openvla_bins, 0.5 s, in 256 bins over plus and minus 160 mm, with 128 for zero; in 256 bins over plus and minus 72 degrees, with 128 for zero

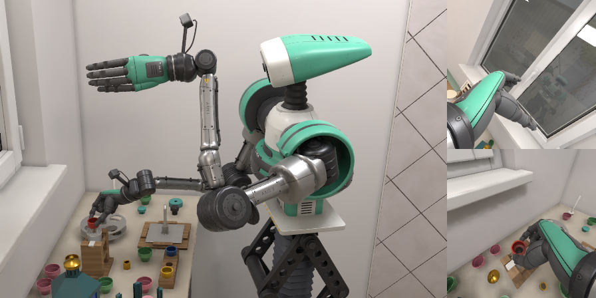R -410 223 1843, -55 83 -2, -53 -34 78, 20, tips 15 23 124, 15 70 125, 6 45 63, -10 43 56, -22 42 51. L -260 -186 1332, -83 0 55, 54 -20 82, 96, tips 15 12 123, 21 -106 124, 4 -106 125, -13 -107 122, -28 -104 102. Base. Camera 1108, 3 -92 -38

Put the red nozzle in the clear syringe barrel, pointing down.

128 140 133 128 128 128 12 128 128 128 128 128 128 128 128 128 128 128 128 128 128 128 128 128 128 128 128 128 255 128 128 128 128 128 128 128 128 128 128 128 128 128 128 128 128 128 128
